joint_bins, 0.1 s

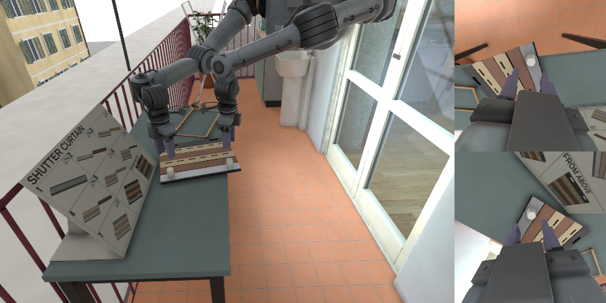R joints 52 5 -5 38 -83 -82 81, 616 -208 131, 0 0 -100, 3 -100 0, 46. L joints 86 -6 -115 78 -66 1 -73, 427 -70 131, 0 1 -100, 93 37 0, 46. Torso joints 549. Base. Camera 1091 464 639, -65 -53 -54, -62 79 -3

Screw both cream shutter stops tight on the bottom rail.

done
